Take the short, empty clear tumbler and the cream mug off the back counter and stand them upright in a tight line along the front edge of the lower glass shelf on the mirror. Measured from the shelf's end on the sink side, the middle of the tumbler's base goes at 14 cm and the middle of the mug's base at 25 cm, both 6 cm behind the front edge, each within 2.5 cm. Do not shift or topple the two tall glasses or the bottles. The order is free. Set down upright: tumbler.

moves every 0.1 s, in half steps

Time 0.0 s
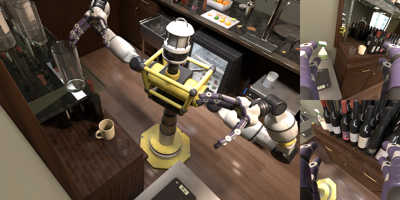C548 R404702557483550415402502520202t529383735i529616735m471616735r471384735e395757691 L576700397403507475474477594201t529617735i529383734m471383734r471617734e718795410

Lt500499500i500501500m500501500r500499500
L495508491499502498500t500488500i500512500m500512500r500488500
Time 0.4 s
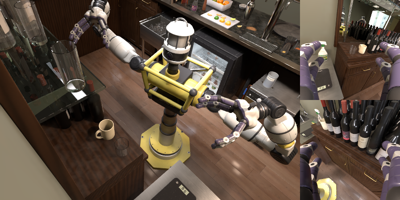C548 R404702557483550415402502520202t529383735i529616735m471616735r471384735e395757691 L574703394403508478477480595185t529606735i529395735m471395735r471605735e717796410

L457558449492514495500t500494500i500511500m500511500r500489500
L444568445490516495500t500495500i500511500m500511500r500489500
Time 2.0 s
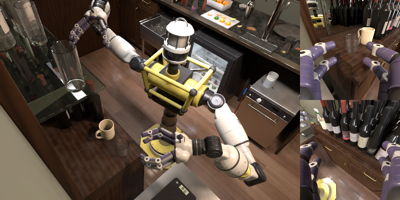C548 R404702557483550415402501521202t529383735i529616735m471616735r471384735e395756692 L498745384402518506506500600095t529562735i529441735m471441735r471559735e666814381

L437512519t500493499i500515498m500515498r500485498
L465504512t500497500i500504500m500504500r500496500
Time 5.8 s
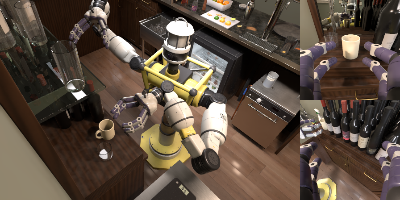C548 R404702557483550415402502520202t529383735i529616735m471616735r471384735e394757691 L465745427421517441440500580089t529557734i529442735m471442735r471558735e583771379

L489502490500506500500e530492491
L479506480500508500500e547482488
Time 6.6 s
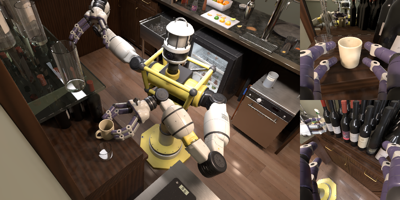C548 R404702557483550415402502520202t529383735i529616735m471616735r471384735e395757691 L452748418417518448447500585089t529557734i529442735m471442735r471558735e592773376

L488504491
L496500498498502501500
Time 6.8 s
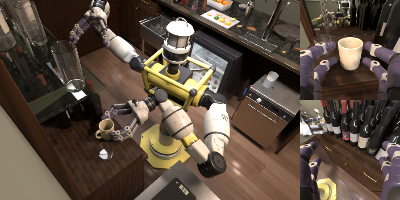C548 R404702557483550415402502520202t529383735i529616735m471616735r471384735e395757691 L451748417417518448447500585089t529557734i529442735m471442735r471558735e592774376

hold
hold
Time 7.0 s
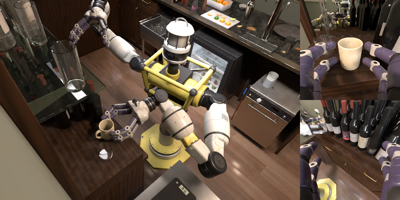C548 R404702557483550415402502520202t529383735i529616735m471616735r471384735e394757691 L451748417416518448447500585089t529557734i529442735m471442735r471558735e592774376

Lt500495500i500505500m500505500r500495500
hold
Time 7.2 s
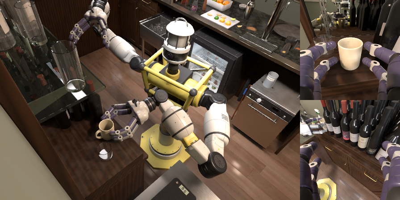C548 R404702557483550415402502520202t529383735i529616735m471616735r471384735e394757691 L451748417416518448447500585085t529555734i529444735m471444735r471556735e592774376

L500500500i500505500m500505500r500495500
Lt500496500i500505500m500505500r500495500
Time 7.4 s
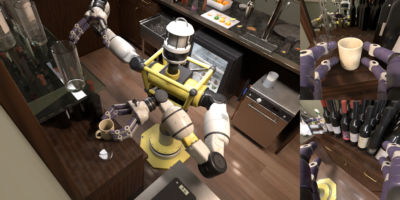C548 R404702557483550415402502520202t529383735i529616735m471616735r471384735e395757691 L451748417416518448447500585080t529553734i529447735m471447735r471553735e592774376

Lt500496500i500505500m500505500r500495500
Lt500496500i500505500m500505500r500495500
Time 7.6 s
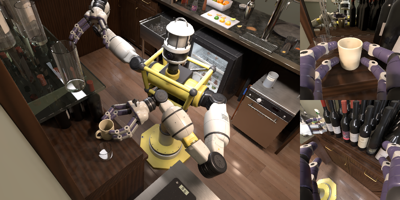C548 R404702557483550415402502520202t529383735i529616735m471616735r471384735e395757691 L451748417416518448447500585075t529551734i529450735m471450735r471550735e592774376

Lt500501500i500501500m500505500r500495500
Lm500505500r500495500
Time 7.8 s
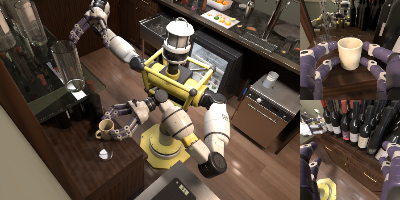C548 R404702557483550415402502520202t529383735i529616735m471616735r471384735e395757691 L451748417416517448447500585076t529552734i529450735m471453735r471547735e592774376

Lm500505500r500495500
Lt500497500i500504499m500503499r500497499
Lt500493499i500510498m500509498r500491498
Lt500489498i500515497m500514496r500485496
Li500516497m500516496r500484496
Lt500490498
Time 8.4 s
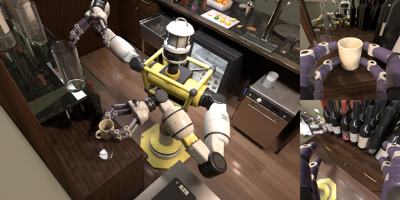C548 R404702557483550415402502520202t529383735i529616735m471616735r471384735e395757691 L451748417416517448447500585072t529550734i529452734m471455734r471546734e593774376

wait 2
R500498500 L500496500m500514497
R500490500e504488502 L500488500e500492500
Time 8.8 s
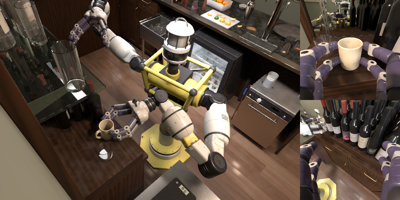C548 R404702557483550415402502520202t529383735i529616735m471616735r471384735e395757691 L451748417416517448447500585072t529550734i529452734m471455734r471546734e593774376

R501478502e504476502 L501476502e501480502
R501466502e502466503 L501462502e501468502
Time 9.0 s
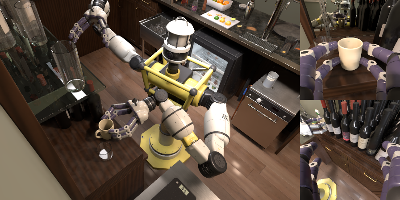C548 R404699557483550415402502520202t529383735i529616735m471616735r471384735e395754692 L451745417416517448448500585072t529550734i529452734m471455734r471546734e592772376

R501458502e505456504 L501454502e501460502
R500448500e511446507 L500446500e501454502
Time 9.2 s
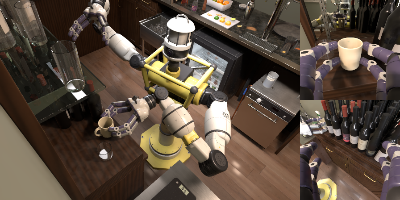C548 R404695557483550415402502520202t529383735i529616735m471616735r471384735e396750692 L451740417416517448448500585072t529550734i529452734m471455734r471546734e592768376

R502452499e509450506 L502452499e501458502
R500456500e504456502 L500454500e503460501
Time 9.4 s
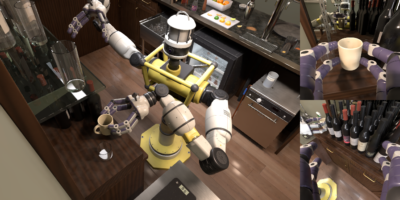C548 R404689557483550415402502520202t529383735i529616735m471616735r471384735e397743693 L451735417416518448448500585072t529550734i529452734m471455734r471546734e592763377

R498462501e498464501 L498460501e503464501
R498460501e498464501 L500460500e503462501
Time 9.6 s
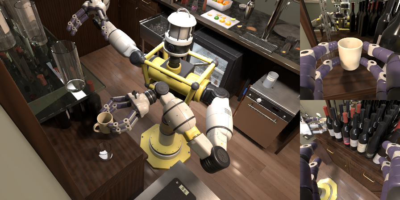C548 R404685557483550415402502520202t529383735i529616735m471616735r471384735e398739693 L451731417416518448448500585072t529550734i529452734m471455734r471546734e592759377

R502456499e500460500 L502458499499500503500e503462501
R502464499e500464500 L500464500e503466501
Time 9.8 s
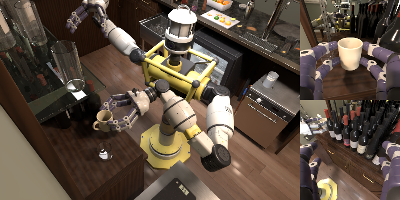C548 R404681557483550415402502520202t529383735i529616735m471616735r471384735e397735693 L451726417416517448447500585072t529550734i529452734m471455734r471546734e593755377

R499466498e498466501 L500466500e500466500
R498460501e498462501 L500458500e500460500
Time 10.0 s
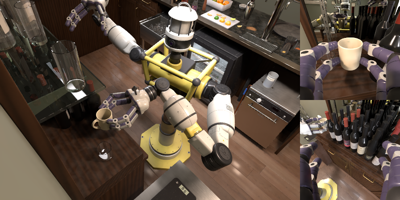C548 R404677557483550415402502520202t529383735i529616735m471616735r471384735e398731694 L451723417416517448448500585072t529550734i529452734m471455734r471546734e593751377

R500454500e500456500 L500452500e500456500
R503454501e501456502 L500454500e498456501
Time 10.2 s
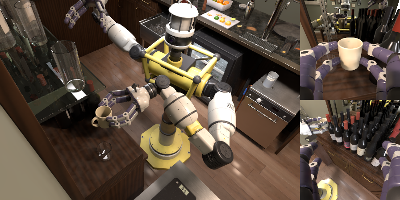C548 R404672557483550415402502520202t529383735i529616735m471616735r471384735e398726694 L451717417416517448447500585072t529550734i529452734m471455734r471546734e593746377

R500458500e501456502 L501458502e498458501
R498456501e500458500 L500456500e500458500
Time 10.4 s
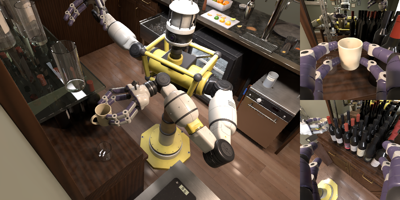C548 R404667557483550415402502520202t529383735i529616735m471616735r471384735e398721694 L451713417416517448448500585072t529550734i529452734m471455734r471546734e593742377

R500460500e497462499 L500458500e500460500
R502460499e497460499 L500458500e500460500
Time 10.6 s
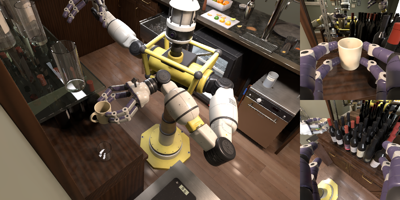C548 R404663557483550415402502520202t529383735i529616735m471616735r471384735e398717694 L451708417416517448447500585072t529550734i529452734m471455734r471546734e593737377

R500458500e497460499 L500458500e500458500
R500462500e493464497 L500462500e500460500
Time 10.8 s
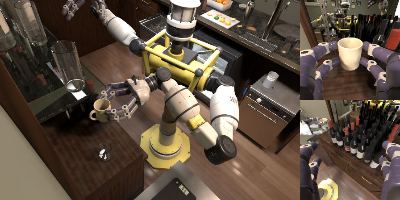C548 R404658557483550415402502520202t529383735i529616735m471616735r471384735e398712694 L451704417416517448448500585072t529550734i529452734m471455734r471546734e593733377

R501472502e491474496 L501470502e500470500
R500484500e493486497 L500484500
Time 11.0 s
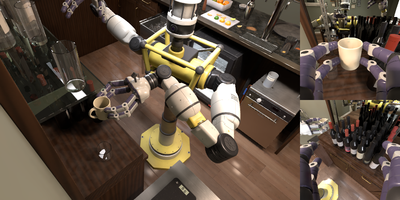C548 R404655557483550415402502520202t529383735i529616735m471616735r471384735e397709693 L451701417416517448448500585072t529550734i529452734m471455734r471546734e593729377

L500494500
hold
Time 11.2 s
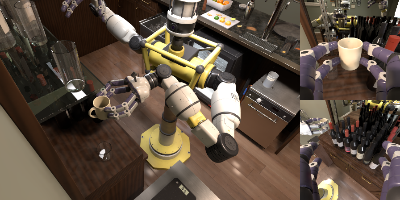C548 R404654557483550415402502520202t529383735i529616735m471616735r471384735e396709693 L451700417416517448448500585072t529550734i529452734m471455734r471546734e593729377

hold
hold
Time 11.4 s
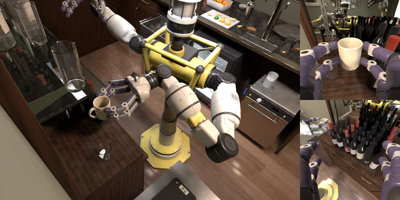C548 R404654557483550415402502520202t529383735i529616735m471616735r471384735e396708693 L451700417416517448448500585072t529550734i529452734m471455734r471546734e593729377

hold
L500478500
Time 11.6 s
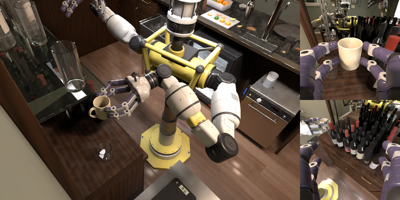C548 R404654557483550415402502520202t529383735i529616735m471616735r471384735e396708693 L451700417416517448448500585072t529550734i529452734m471455734r471546734e593729377

L500454500
L502424503
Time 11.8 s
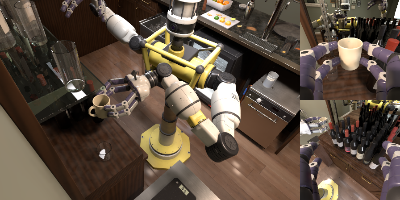C548 R404654556483550415402502520202t529383735i529616735m471616735r471384735e396708693 L451696417416517448448500585072t529550734i529452734m471455734r471546734e592726377

L503402505500502500500
L507392508
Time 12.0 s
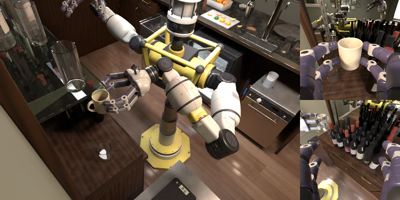C548 R404654557483550415402502521202t529383735i529616735m471616735r471384735e397708693 L451686417416517449448500585072t529550734i529452734m471455734r471546734e591720378

L509386506500502500500
L507388508498502501500
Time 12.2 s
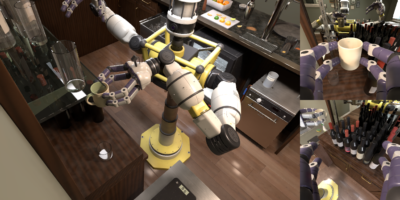C548 R404654557483550415402502521202t529383735i529616735m471616735r471384735e396708693 L452674418416518450449500586072t529550734i529452734m471455734r471546734e590712380

L507384508
L508386509499504503500
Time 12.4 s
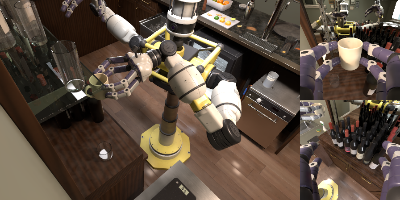C548 R404654557483550415402502521202t529383735i529616735m471616735r471384735e397708693 L452662419415518450449501586072t529550734i529452734m471455734r471546734e590704382

L509388511
L510386508498504504500
